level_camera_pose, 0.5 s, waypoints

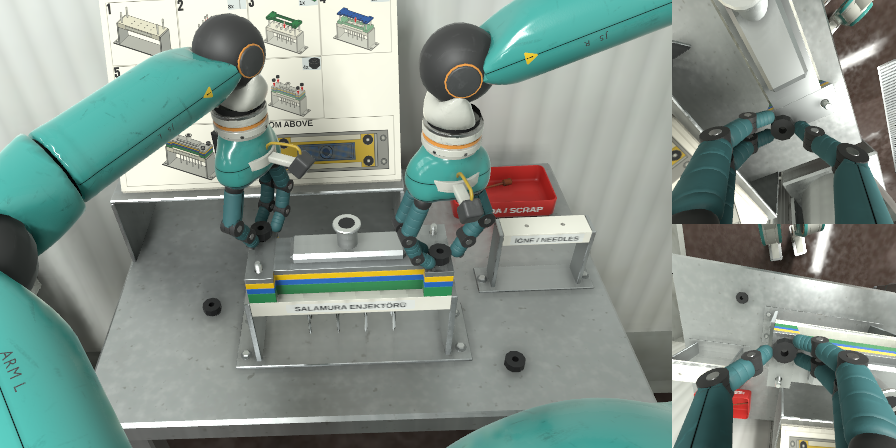R 97 501 512, -1 100 -1, -98 -1 -21, 22, tips 0 -21 146, 12 18 146, -12 18 147. L -120 503 563, 0 100 0, -48 0 -88, 20, tips 0 19 146, 12 -18 147, -12 -18 146. Base. Camera 692, -3 66 75, 100 5 0
R524625378499600499402499479022t500500500i500500500m500500500 L470626391500600500452500412020t500500500i500500500m500500500 B500500500

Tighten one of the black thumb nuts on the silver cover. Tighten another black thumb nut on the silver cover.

R524625378499600499403499475031t500496500i500505500m500505500 L470626391500600500455500411031t500506499i500494500m500495501
